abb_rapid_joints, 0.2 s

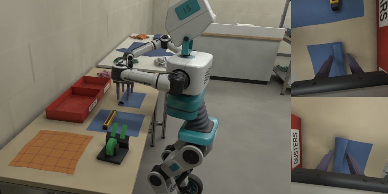R joints 106 26 -119 84 108 -70 -53, 521 -148 34, 0 0 -100, -97 -26 0, 56. L joints 92 7 -97 76 93 -84 -6, 485 -13 33, 0 0 -100, 97 26 0, 56. Torso joints 292. Base. Camera -272 1360 770, 36 -84 -42, -91 -41 5
T_ROB_R: MoveAbsJ [106.2,25.6,-119.3,83.9,107.9,-70.4,-53.5], vmax, fine, tool0;
T_ROB_R: g_MoveTo 55.6;
T_ROB_L: MoveAbsJ [91.7,6.8,-97.1,76.0,93.5,-83.7,-6.3], vmax, fine, tool0;
T_ROB_L: g_MoveTo 55.7;
Set_torso [292.5];
Set_base [0.0,0.0,0.0];

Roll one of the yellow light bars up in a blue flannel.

T_ROB_R: MoveAbsJ [106.2,25.2,-120.6,83.9,108.1,-68.9,-53.5], vmax, fine, tool0;
T_ROB_L: MoveAbsJ [91.7,6.7,-98.2,76.2,93.5,-82.7,-6.1], vmax, fine, tool0;
Set_base [0.0,-0.1,0.0];
